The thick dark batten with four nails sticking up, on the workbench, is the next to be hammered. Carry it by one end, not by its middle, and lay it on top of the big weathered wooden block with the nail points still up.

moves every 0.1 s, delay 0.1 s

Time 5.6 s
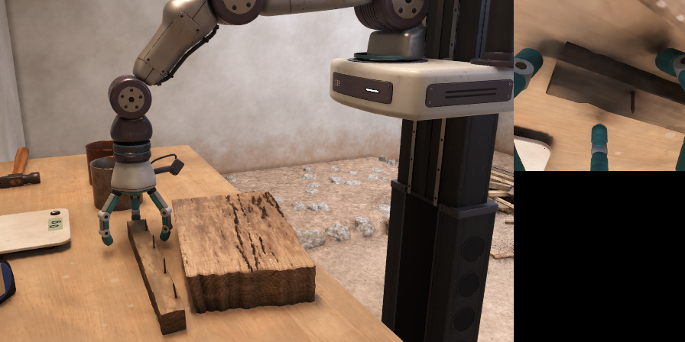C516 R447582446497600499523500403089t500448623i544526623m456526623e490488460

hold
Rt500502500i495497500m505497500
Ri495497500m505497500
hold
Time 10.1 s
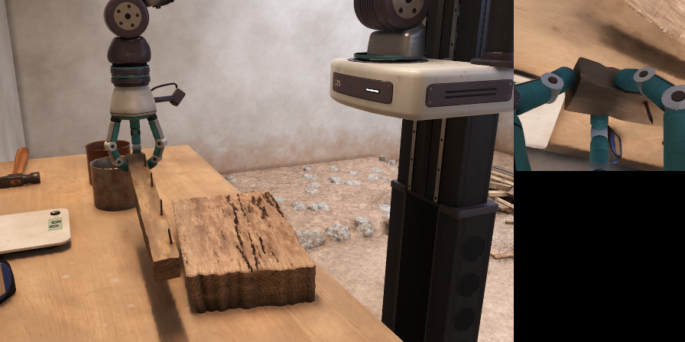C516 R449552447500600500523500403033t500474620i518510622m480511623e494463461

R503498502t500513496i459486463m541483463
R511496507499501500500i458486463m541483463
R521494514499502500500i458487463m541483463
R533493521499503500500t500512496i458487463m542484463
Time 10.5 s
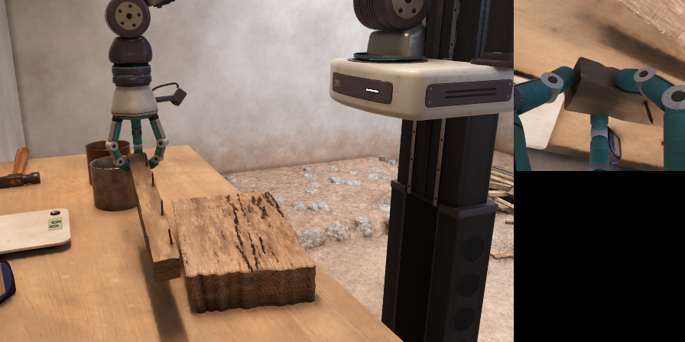C516 R452552448500600500523500403033t500473621i518510622m480511623e496458462

R540493525499504500500i458487463m542484463
R544495527499504500500i458487463m542484462
R543498526499504500500i459487464m542484463
R540504524499504500500i459487464m542485463
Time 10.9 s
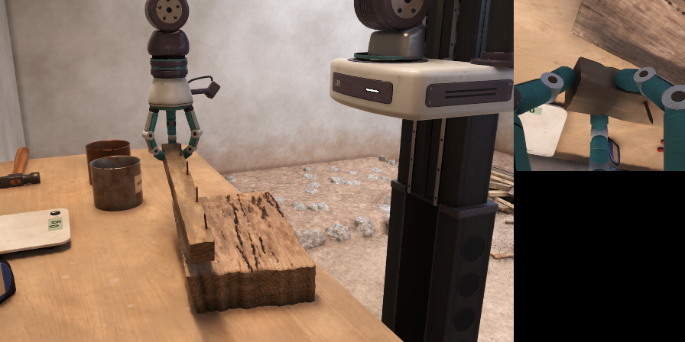C516 R467550457498600500517500402033t500473620i518510622m480511622e502446467

R535509522499504500500i459486463m542485462
R528516518499503499500t499511497i459486463m542485462
R521521514499503499500t499511497i459486463m543485462
R513525509t499511497i459486464m543486462
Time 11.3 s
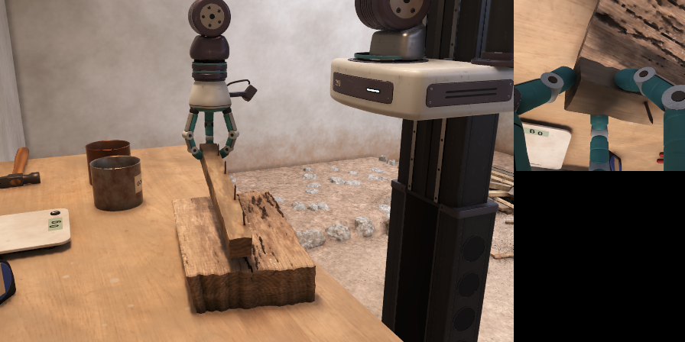C516 R479554464498600500513500401033t500473621i518510622m480511622e503444469

R507525505t499511497i459487465m543486462
R503522503t499511497i459487466m543486462
R501518502499501500500t499511496i460487467m543486462
R501514502t499512496i460487467m543486462
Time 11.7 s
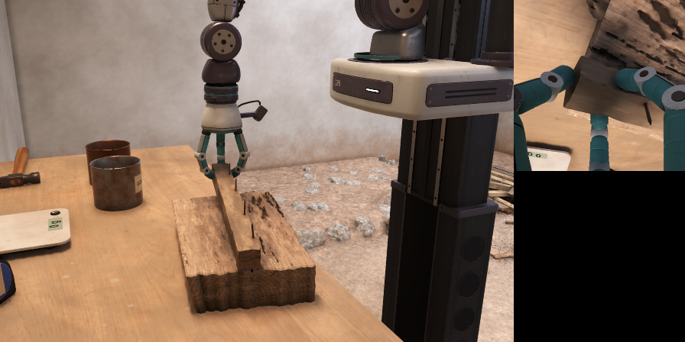C516 R483564466498600500511500401034t500473622i518510622m481511622e497453469

R500511502t499512496i460487467m543486462
Rt499512496i460487467m543486462
R500502501500500500500t499511496i460487467m543486463
Rt499511496i460487467m543486463
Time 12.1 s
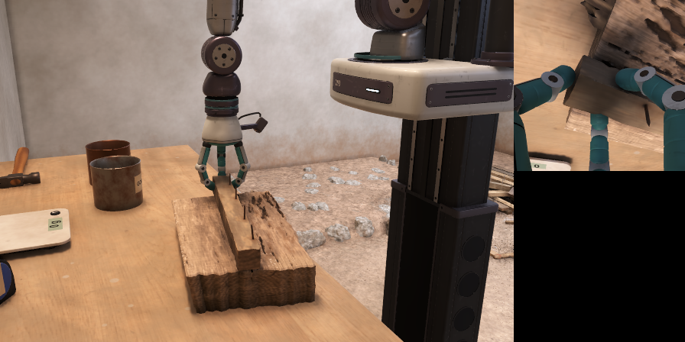C516 R483568467498600500511500401034t500473622i518511622m481511622e496456469

Rt499511496i460487467m543486463
Rt499512496i460487467m543486463
Rt499506498i475491486m529490483
Rt500499500i499500500m501500500
Rt500498500i502501500m498501500
Rt500496500i503502500m497502500
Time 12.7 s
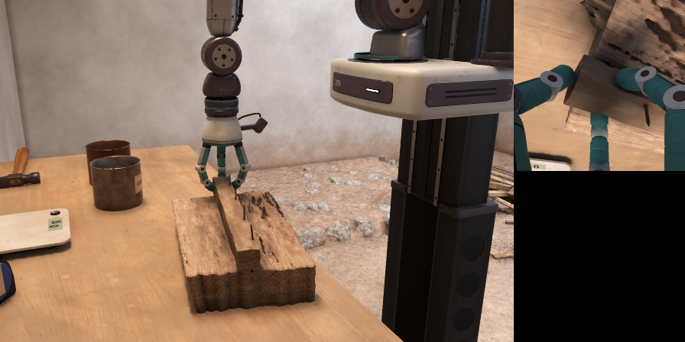C516 R483568467498600500511500401037t500472622i520512622m479512623e495456469

Rt500492500i509505500m492505499
Rt500494501i510506501m491505500
Rt500498501
Rt500500501i504502501m497502501
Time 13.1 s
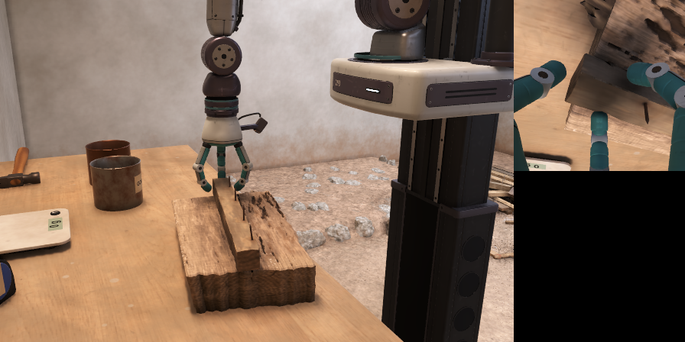C516 R483568467498600500511500401053t500465622i528516623m472516623e495456469

R500494501t500489500i510506500m490506500
R500485501t500489500
R499473501499500502500t500491500
R498462500499500505500
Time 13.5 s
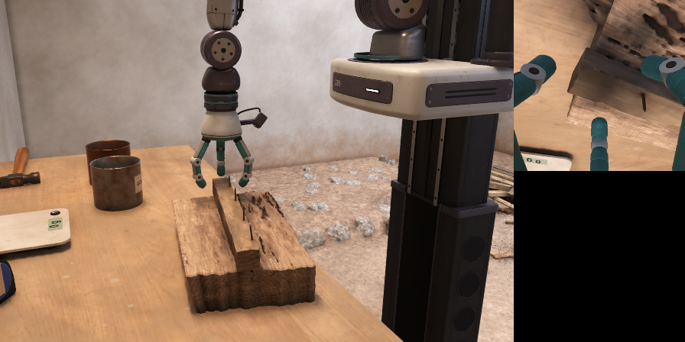C516 R482563467497600500511500401074t500456623i537522623m462522623e498451470

R495456500498500509500i502501500
R493454499497500513500
R491459499496500516500
R490465498496500518500
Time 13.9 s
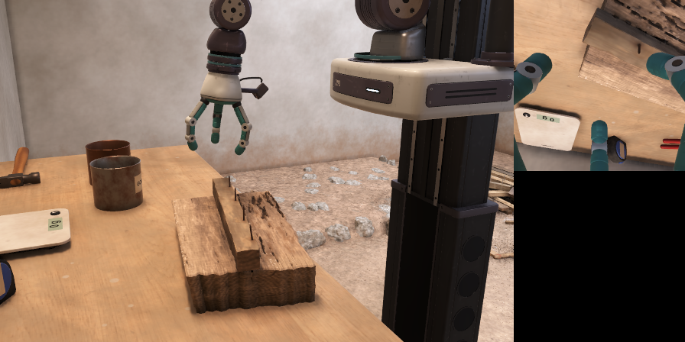C516 R479545466481598496511498401077t500455623i539523623m461523623e509436472

R489472498496500518500
R488477498496500518500
R488481498496500518500
R489484499496500517500
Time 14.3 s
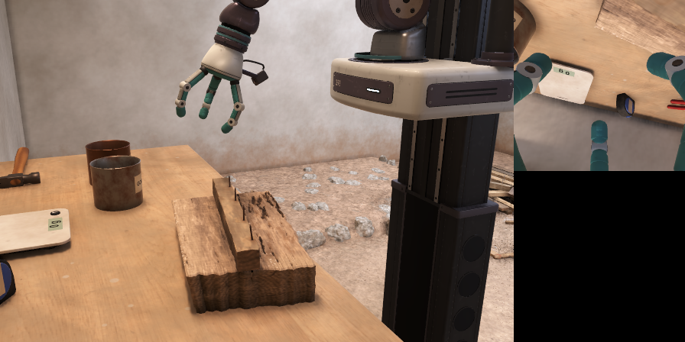C516 R475536465460591491512496401077t500455623i539523623m461523623e515431473

R491487499496500515500
R492490499497500513500
R495494500498500509500
R497497501
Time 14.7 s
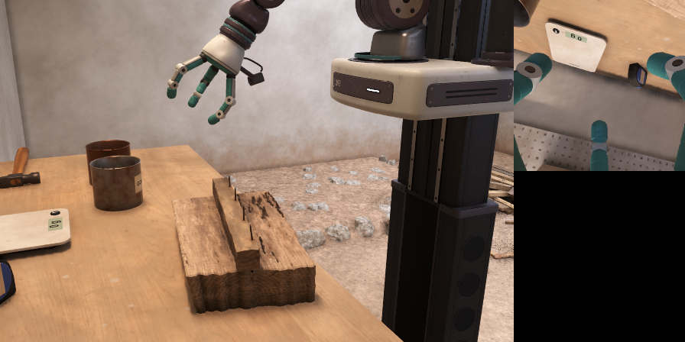C516 R471531464442580487513494401077t500455623i539523623m461523623e517430474

R499499501
hold
hold
hold
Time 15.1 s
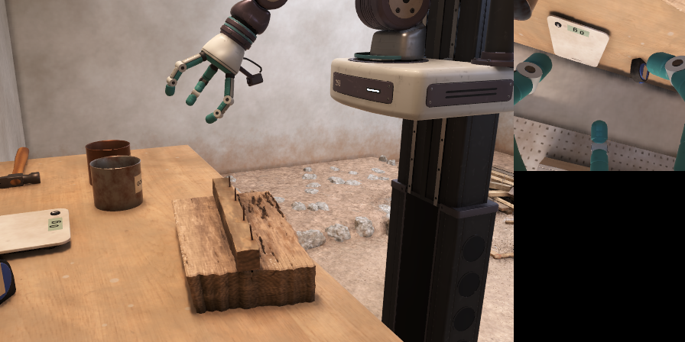C516 R470531464441580487513494401077t500455623i539523623m461523623e517430474

hold
hold
hold
hold
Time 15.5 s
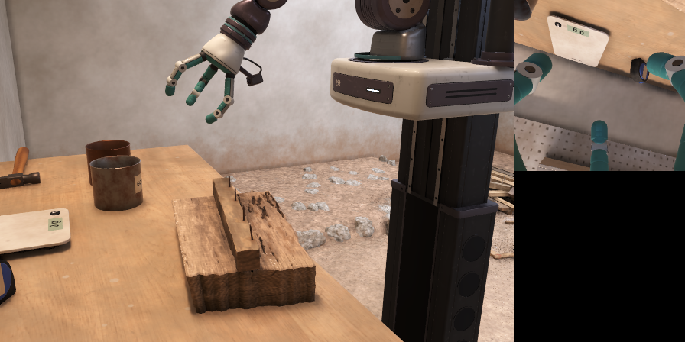C516 R470531464441580487513494401077t500455623i539523623m461523623e517430474

hold
hold
hold
hold
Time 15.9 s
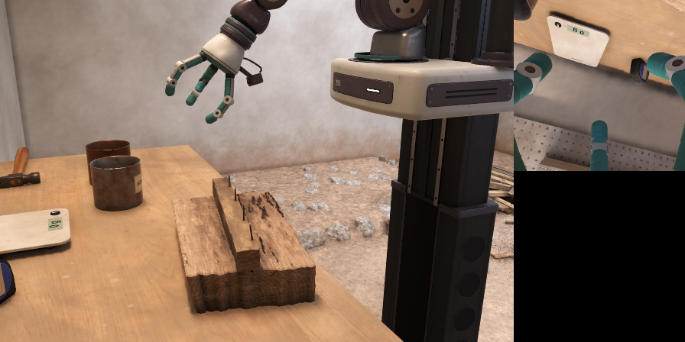C516 R470531464441580487513494401077t500455623i539523623m461523623e517430474

done
